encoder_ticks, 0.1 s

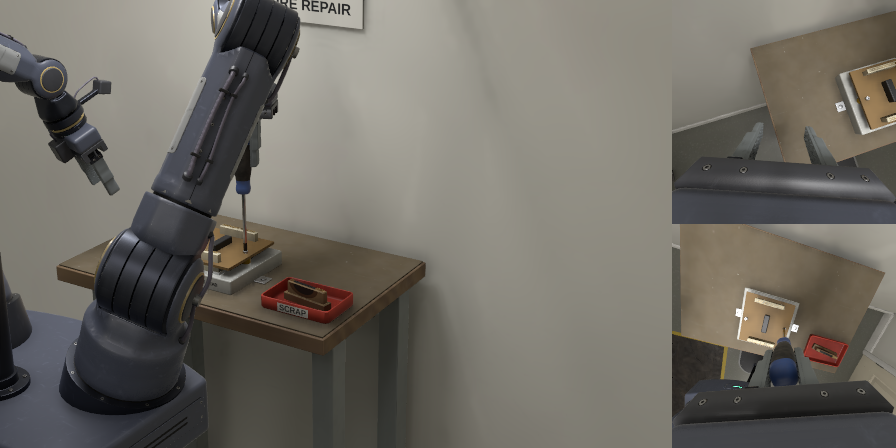R joints -16 33 20 79 -28 82 -160, 476 -48 209, 0 0 -100, 36 -93 0, 29. L joints 40 13 39 115 -30 34 -7, 462 245 119, 39 -16 -91, -37 -93 0, 58. Torso joints 489. Base. Camera -914 -1062 769, 80 48 -37, 52 -86 0
1867,2427,2274,2944,1734,2985,224,29,2501,2193,2495,3362,1706,2433,1972,58,489,0,0,2048

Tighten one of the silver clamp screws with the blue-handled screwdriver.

1841,2425,2227,2950,1755,2968,401,0,2501,2194,2495,3361,1705,2433,1973,58,490,0,0,2048
